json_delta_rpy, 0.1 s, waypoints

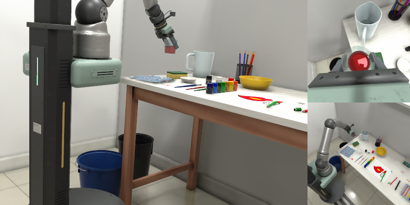R 690 85 901, 56 -23 -79, -39 -92 0, 70. Base. Camera -810 -963 974, 78 59 -21, 62 -78 8

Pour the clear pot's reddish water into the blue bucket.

{"arm": {"position": {"x": 0.6, "y": 0.2, "z": -0.2}, "rotation": {"roll": 0.4, "pitch": -0.1, "yaw": -0.5}, "grip": 0.61}, "base": {"forward": 12.5, "left": 84.2, "turn_left": 4.9}}
